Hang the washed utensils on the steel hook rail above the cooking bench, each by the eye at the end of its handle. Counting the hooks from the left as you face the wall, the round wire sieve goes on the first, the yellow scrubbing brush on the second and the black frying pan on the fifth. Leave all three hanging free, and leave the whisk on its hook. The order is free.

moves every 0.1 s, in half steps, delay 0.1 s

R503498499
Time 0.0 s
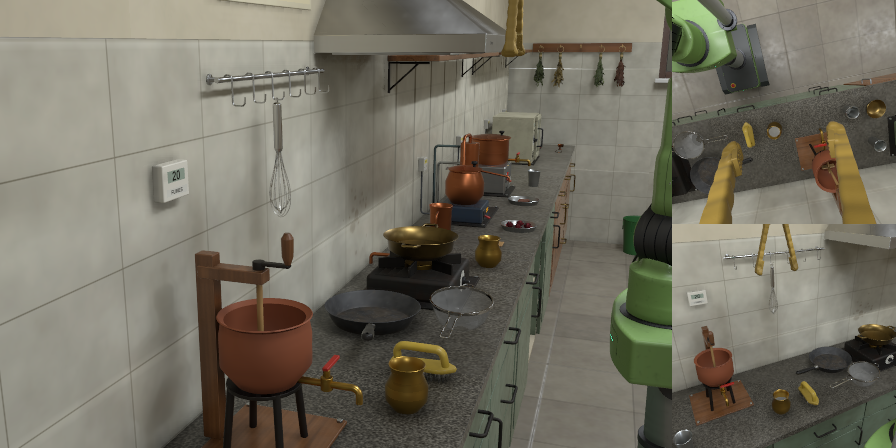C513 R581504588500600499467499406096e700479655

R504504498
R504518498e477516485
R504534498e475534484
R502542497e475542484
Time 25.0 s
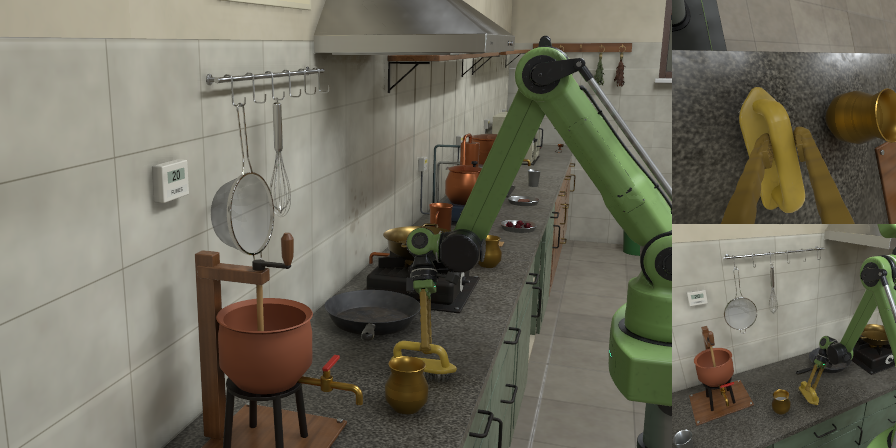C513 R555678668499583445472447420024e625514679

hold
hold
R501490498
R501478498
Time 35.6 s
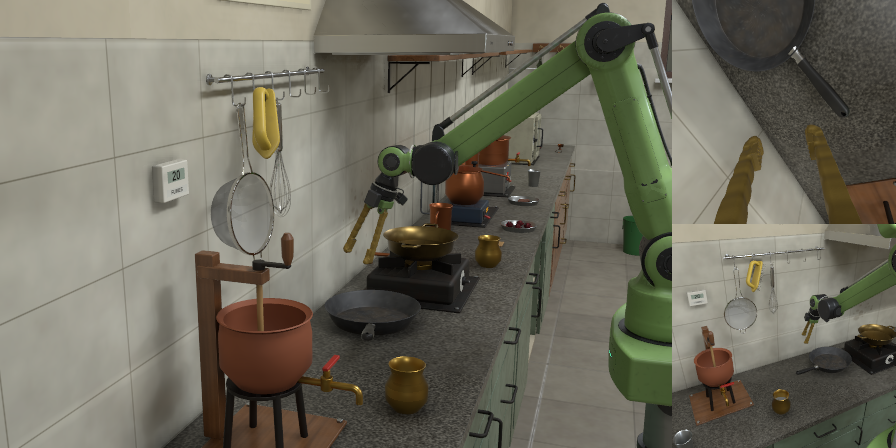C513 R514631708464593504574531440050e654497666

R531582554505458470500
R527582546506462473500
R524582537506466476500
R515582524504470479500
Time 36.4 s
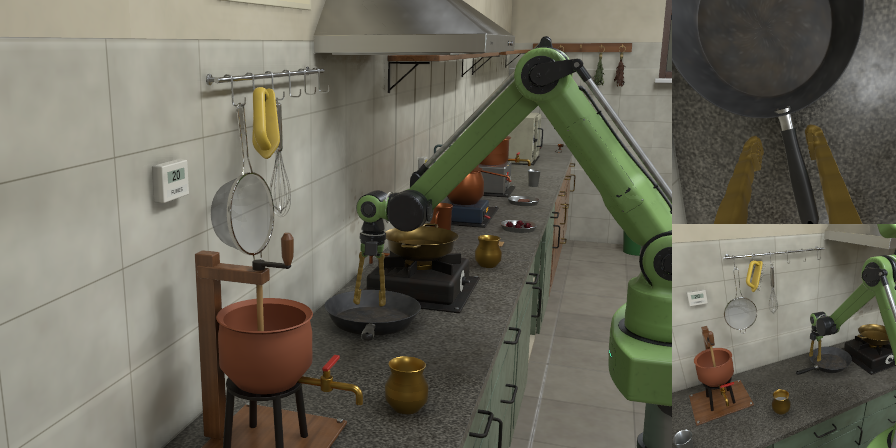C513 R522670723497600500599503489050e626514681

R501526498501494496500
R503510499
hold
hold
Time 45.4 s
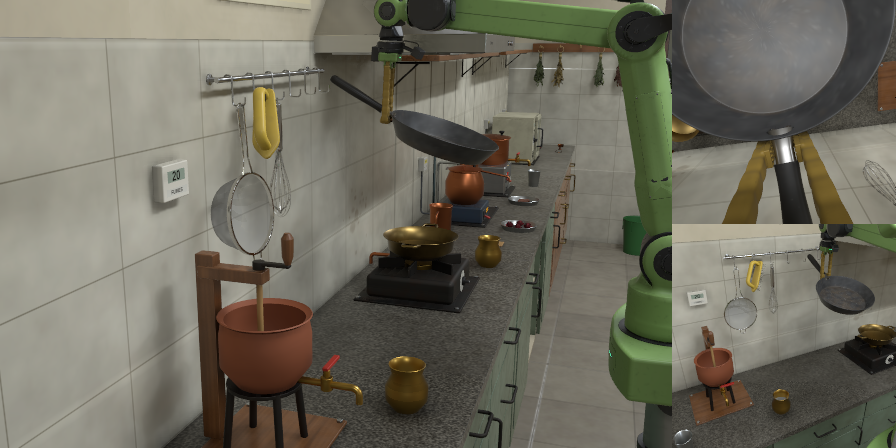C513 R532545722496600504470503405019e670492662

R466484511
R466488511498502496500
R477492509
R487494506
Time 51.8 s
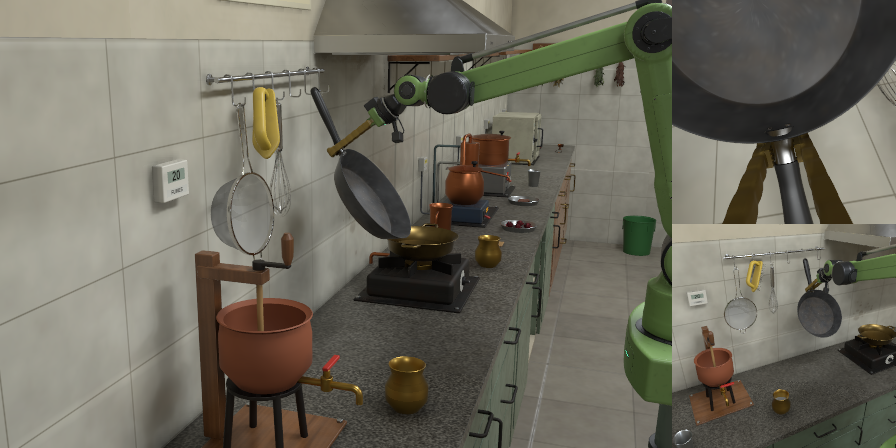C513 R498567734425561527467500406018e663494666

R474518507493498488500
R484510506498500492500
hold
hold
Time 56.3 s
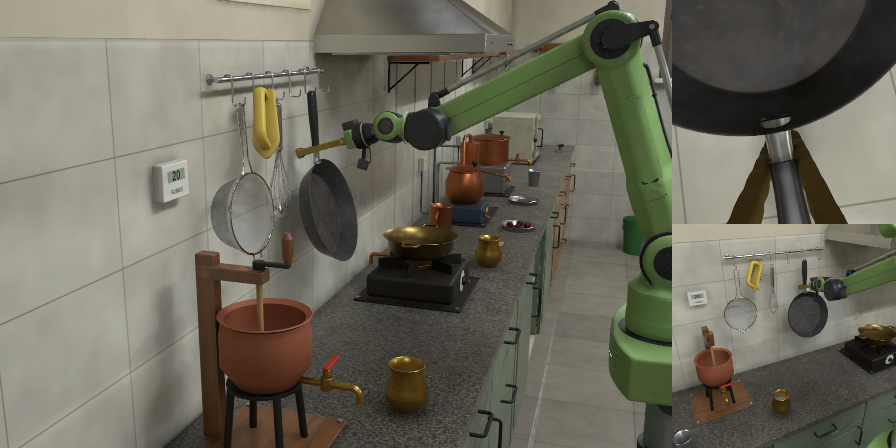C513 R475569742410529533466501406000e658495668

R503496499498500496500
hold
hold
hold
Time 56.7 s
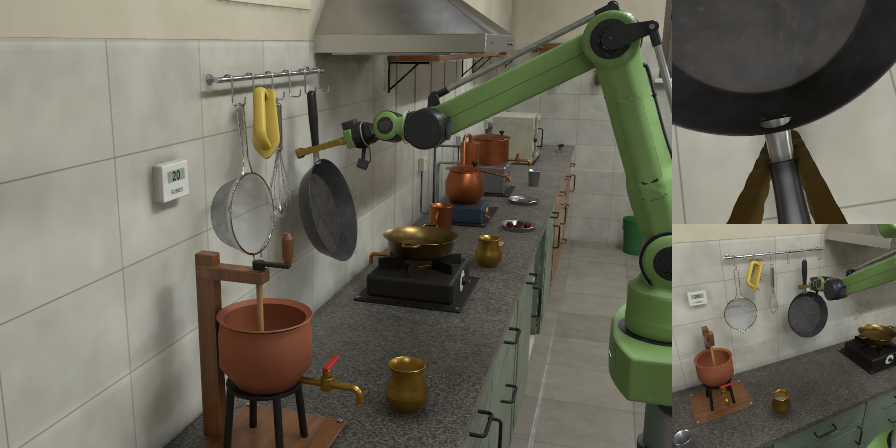C513 R475569742410530533466501406000e658495668

R504496498498500496500
hold
R504494501
hold
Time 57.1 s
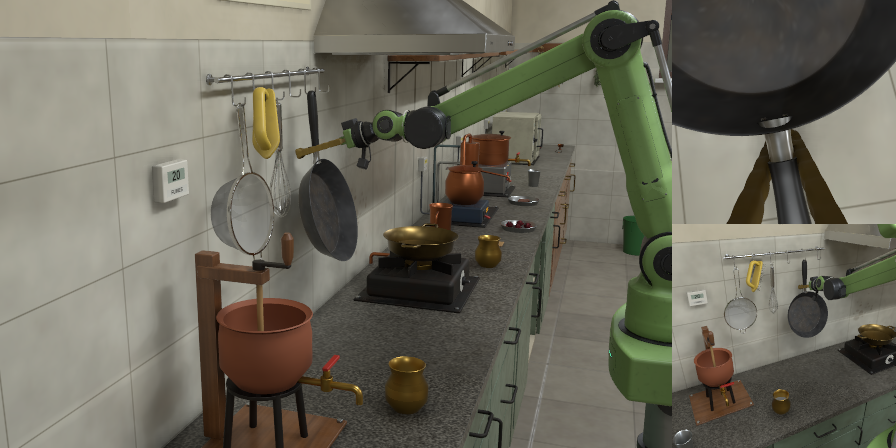C513 R475569742411531533466501406000e659495668

hold
R504494498
R504494498501500498540
R503496499502500501540
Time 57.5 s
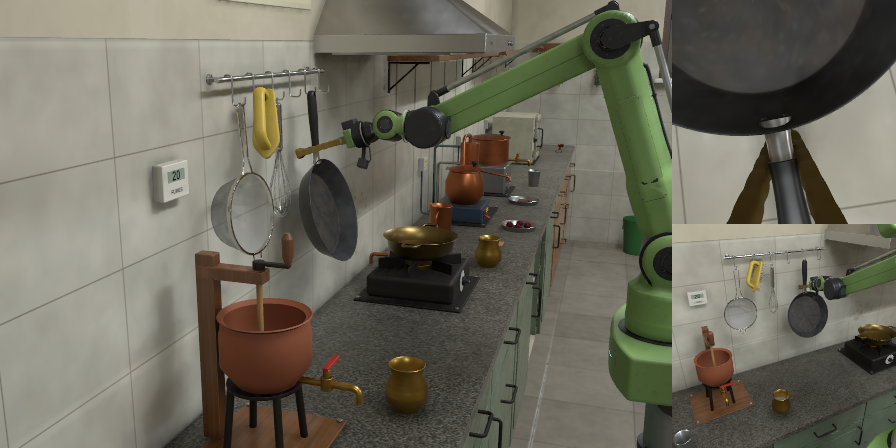C513 R475569742411531533466501406000e659495668

R503498499501500503540
R503498499500500500540
R503496499500500500532
R503496499500500500500
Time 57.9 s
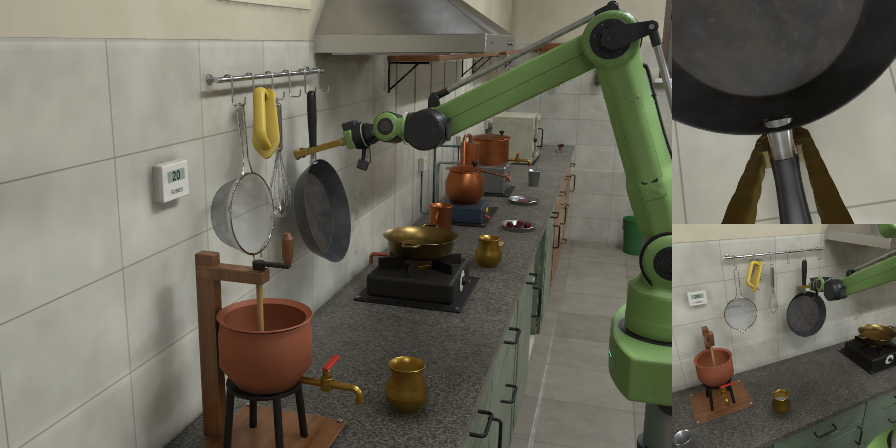C513 R475569742410529533466501406022e658495668

hold
hold
hold
hold
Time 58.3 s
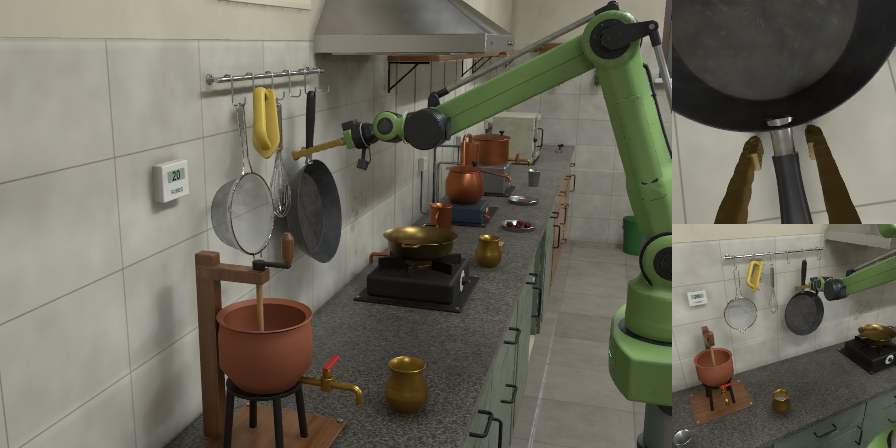C513 R475569742410530533466501406050e658496668

hold
R504496498
R507494497501500503500
R512492496501500506500
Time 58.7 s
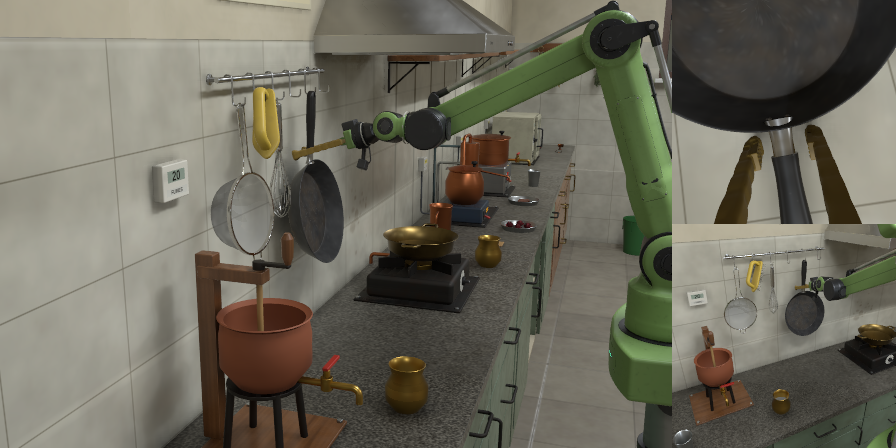C513 R475569742410530533466501406050e658495668

R519486493
R525480490
R538476486
R549474484
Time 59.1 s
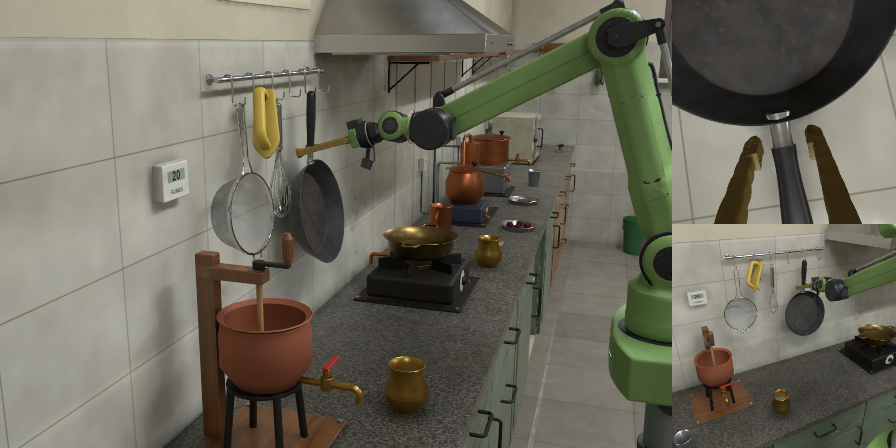C513 R479567741410528533466501406050e662494666

R561474480
R571476475
R581478472
R585482469
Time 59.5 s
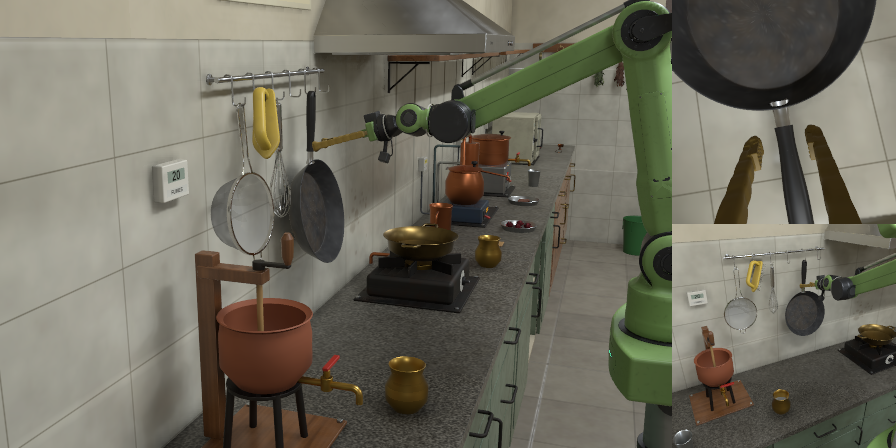C513 R491562737410528533466501406050e675491661

R577486474
R564488480
R546490485
R531492489
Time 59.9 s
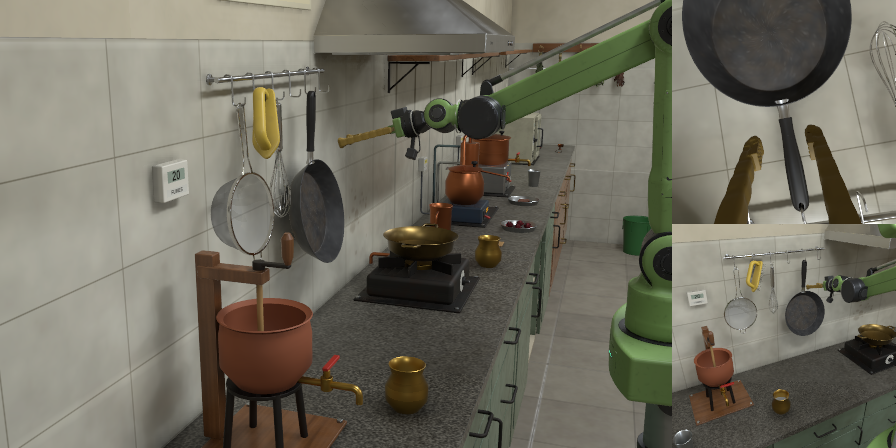C513 R506560732410528533465501406050e690489654

R515496495
hold
R504496501
hold
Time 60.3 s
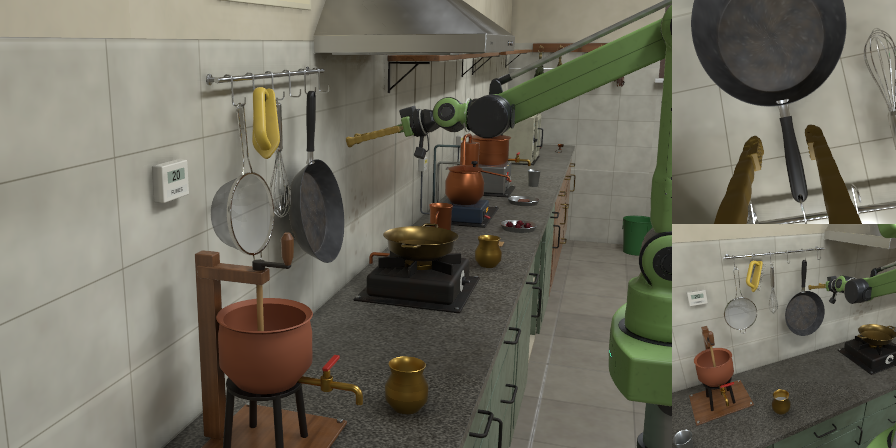C513 R511559730410528533465501406050e694489652

hold
R503498499
hold
hold
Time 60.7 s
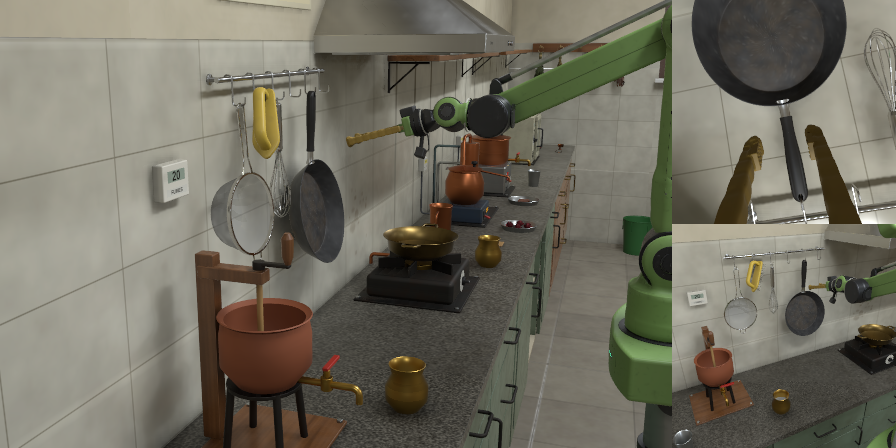C513 R511559730410528533465501406050e694489652

hold
hold
hold
hold
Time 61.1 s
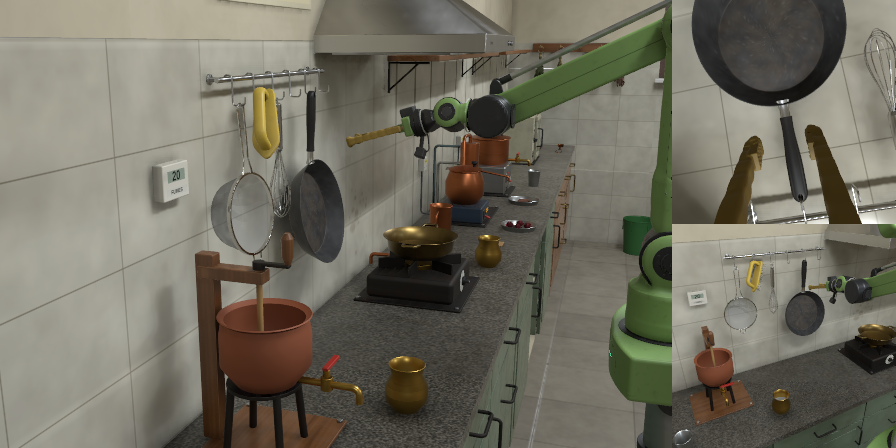C513 R511559730410528533465501406050e694489652

hold
hold
hold
hold
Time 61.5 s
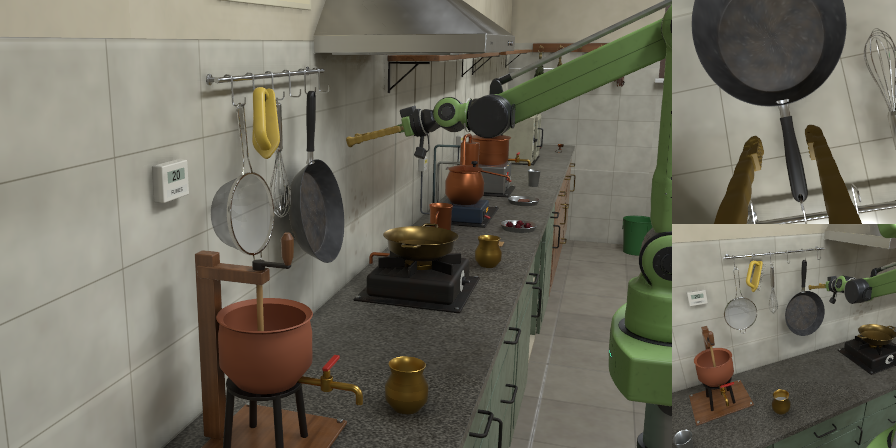C513 R511559730410528533465501406050e694489652

hold
hold
hold
hold
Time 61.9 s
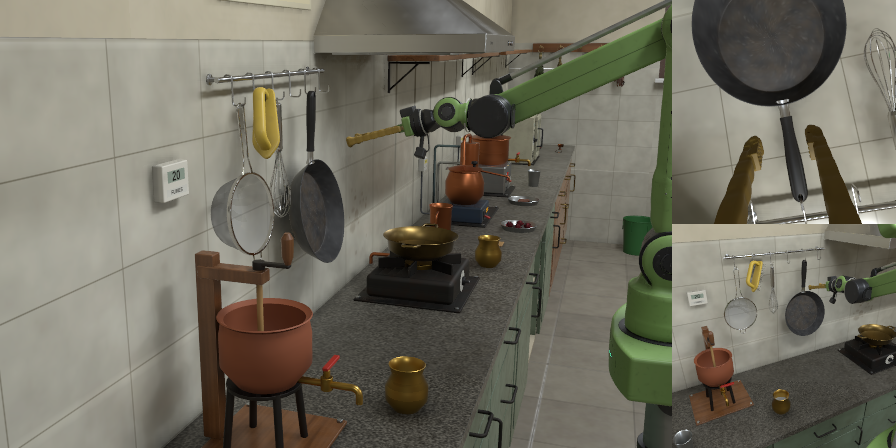C513 R511559730410528533465501406050e694489652

done
